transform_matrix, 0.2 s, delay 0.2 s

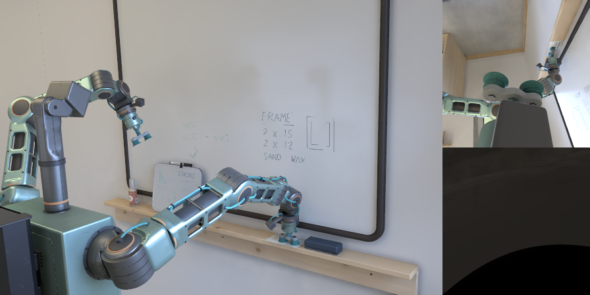R 770 -256 965, 23 16 -96, 3 -99 -15, 0. L 492 156 1340, 19 -37 -91, 93 -24 29, 40. Camera -584 -1061 1592, 77 62 -17, 62 -78 -4
right matrix: 0.973 0.035 0.229 0.770 -0.001 -0.988 0.155 -0.256 0.232 -0.151 -0.961 0.965; gripper: 0.000
left matrix: 0.321 0.927 0.192 0.492 0.899 -0.235 -0.368 0.156 -0.297 0.291 -0.910 1.340; gripper: 0.040

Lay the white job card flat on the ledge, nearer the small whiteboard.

right matrix: 0.972 0.035 0.231 0.767 -0.001 -0.988 0.157 -0.256 0.233 -0.153 -0.960 0.972
left matrix: 0.321 0.927 0.192 0.493 0.899 -0.235 -0.368 0.156 -0.297 0.291 -0.910 1.340
